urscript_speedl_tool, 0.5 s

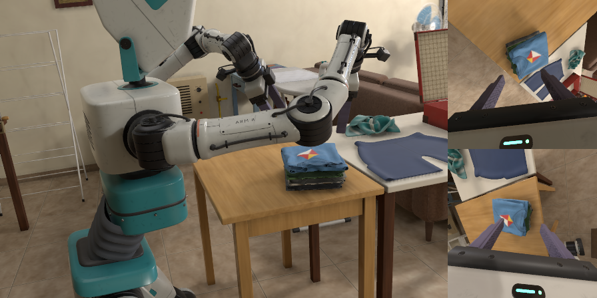R 293 325 1197, -1 89 47, -15 46 -88, 92. L 132 322 1240, 43 83 36, 15 -46 88, 92. Base. Camera 582, -3 31 95, 100 9 0

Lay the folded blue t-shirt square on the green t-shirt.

speedl(in_tool([-0.007, 0.024, -0.066, -0.02, 0.03, 0.12]), a=5) # right
rq_move(55) # right
speedl(in_tool([0.011, 0.008, -0.057, 0.08, -0.03, 0.10]), a=5) # left
rq_move(56) # left
set_base([0.000, 0.000, 0.000])
